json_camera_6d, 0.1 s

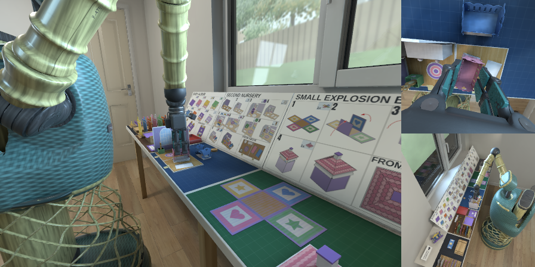R -86 62 784, 5 97 25, 28 23 -93, 39. Camera 304, -5 -97 -24
{"arm": {"position": [-0.086, 0.062, 0.784], "rotation": [0.957, -0.122, 0.262, 0.285, 0.229, -0.931], "gripper": 0.039}}

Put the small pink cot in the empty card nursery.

{"arm": {"position": [-0.087, 0.062, 0.786], "rotation": [0.957, -0.123, 0.262, 0.284, 0.221, -0.933], "gripper": 0.035}}
